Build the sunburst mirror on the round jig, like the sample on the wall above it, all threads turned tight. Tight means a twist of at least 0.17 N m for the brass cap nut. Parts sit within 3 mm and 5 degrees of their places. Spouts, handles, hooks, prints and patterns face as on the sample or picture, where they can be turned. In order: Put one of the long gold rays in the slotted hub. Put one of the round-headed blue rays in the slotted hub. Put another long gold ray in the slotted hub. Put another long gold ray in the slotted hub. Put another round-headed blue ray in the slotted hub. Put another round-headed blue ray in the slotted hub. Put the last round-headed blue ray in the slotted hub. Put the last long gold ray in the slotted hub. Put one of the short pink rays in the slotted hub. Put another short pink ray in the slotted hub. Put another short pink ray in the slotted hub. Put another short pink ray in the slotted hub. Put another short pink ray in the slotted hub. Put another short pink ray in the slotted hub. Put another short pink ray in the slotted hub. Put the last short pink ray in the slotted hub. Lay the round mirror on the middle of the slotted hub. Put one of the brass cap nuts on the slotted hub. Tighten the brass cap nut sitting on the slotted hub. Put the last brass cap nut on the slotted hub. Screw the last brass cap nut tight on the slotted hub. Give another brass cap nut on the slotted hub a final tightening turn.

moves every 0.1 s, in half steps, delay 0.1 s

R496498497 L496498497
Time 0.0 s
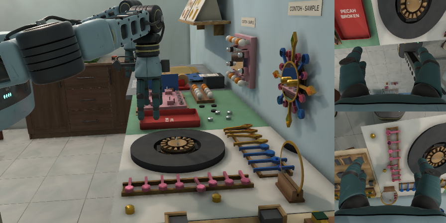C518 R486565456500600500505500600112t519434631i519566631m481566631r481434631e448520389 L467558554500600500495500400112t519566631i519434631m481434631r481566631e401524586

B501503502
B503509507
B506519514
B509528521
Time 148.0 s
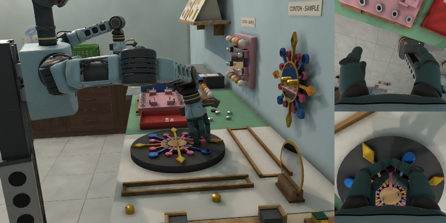C518 R525613518523597492467500406000t518494630i519507630m481511632r481491632e479539456 L439571662500600500533500406112t519566631i519434631m481434631r481566631e366538666

R497518499
R499520498
R497518499
R497514499
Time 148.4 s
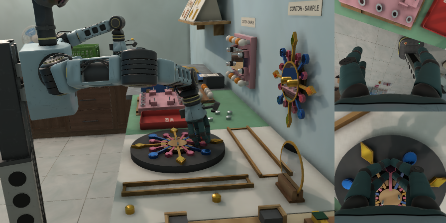C518 R525616518523597492467500406000t518494630i519507630m481511632r481491632e479540457 L439571662500600500533500406112t519566631i519434631m481434631r481566631e366538666

Rt501500500i500499500m500495498r500504498
Rt500496501i500503501m500499499r500500499
Rt500493501i500506501m500502499r500496499
hold
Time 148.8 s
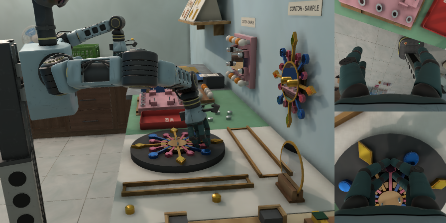C518 R525617518523597492467500406000t519492631i519508631m481511632r481490632e479541457 L439571662500600500533500406112t519566631i519434631m481434631r481566631e366538666

R499498496m500502499r500497499
hold
Rm500501500
R497498499
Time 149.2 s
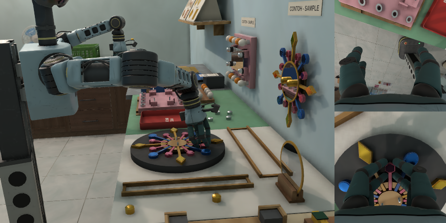C518 R525617518523597492467500406010t518487631i519513631m481513631r481486631e479541457 L439571662500600500533500406112t519566631i519434631m481434631r481566631e366538666

R497496499
R497490499
R499480498
R499472498t500494500i500506500m500506500r500494500
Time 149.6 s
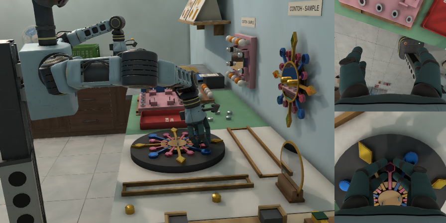C518 R525616518523597492467500406010t518487631i519513631m481513631r481486631e479540457 L439571662500600500533500406112t519566631i519434631m481434631r481566631e366538666

R497466499t500482500i500518500m500518500r500482500e498482501
R497462499500498500500t500471500i500529500m500529500r500471500
R495462504500492500500t500470500i500531500m500530500r500470500
R490462509499486498500m500522500
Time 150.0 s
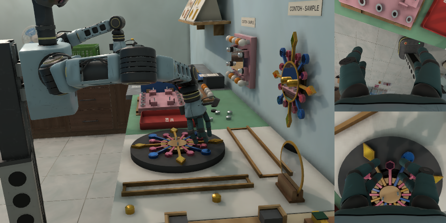C518 R525610518523597492468500405059t518461632i519536632m481536631r481463631e478538456 L439571662500600500533500406112t519566631i519434631m481434631r481566631e366538666

R483452518499474496500
R476440524498466494500
R472424530500460494500
R472416530500460494500
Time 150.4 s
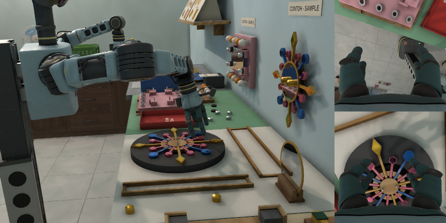C518 R521599522527596497487500401081t518451631i519548631m481548631r481452631e477535455 L439571662500600500533500406112t519566631i519434631m481434631r481566631e366538666

R474422525501464496500
R481436519499472498500
R487460511499482498500
hold
